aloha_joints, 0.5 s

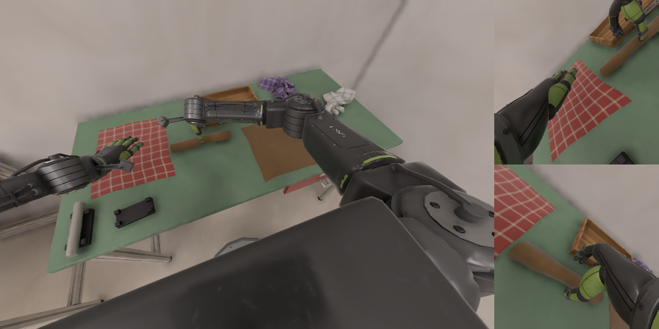R joints 73 12 -87 74 38 -70 72, 602 0 911, 1 0 -100, 100 -2 1, 64, tips 15 7 124, 24 86 125, 6 87 125, -10 40 66, -21 39 59. L joints 99 61 -123 119 32 -45 78, 494 243 946, 14 -1 -99, -98 16 -13, 30, tips 55 -104 74, 27 -143 97, 4 -153 101, -18 -145 97, -40 -123 85. Torso joints 474. Base. Head -20 58. Camera 89 -21 1428, 50 -18 -85, -34 -94 0
[1.731, 1.071, -2.145, 2.074, 0.562, -0.790, 1.354, 0.31, 0.055, -0.104, 0.074, 0.027, -0.143, 0.097, 0.004, -0.153, 0.101, -0.018, -0.145, 0.097, -0.040, -0.123, 0.085, 1.268, 0.205, -1.517, 1.289, 0.666, -1.219, 1.251, 0.67, 0.015, 0.007, 0.124, 0.024, 0.086, 0.125, 0.006, 0.087, 0.125, -0.010, 0.040, 0.066, -0.021, 0.039, 0.059, 0.474, 0.000, 0.000, 0.000, -0.348, 1.012]

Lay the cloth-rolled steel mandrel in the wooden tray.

[1.732, 1.071, -2.145, 2.075, 0.563, -0.791, 1.354, 0.31, 0.056, -0.104, 0.075, 0.027, -0.144, 0.097, 0.004, -0.154, 0.101, -0.018, -0.145, 0.097, -0.040, -0.123, 0.086, 1.213, 0.174, -1.528, 1.214, 0.626, -1.171, 1.266, 0.67, 0.015, 0.007, 0.125, 0.024, 0.086, 0.125, 0.006, 0.087, 0.125, -0.010, 0.040, 0.066, -0.021, 0.040, 0.059, 0.474, 0.000, 0.000, 0.000, -0.347, 1.012]
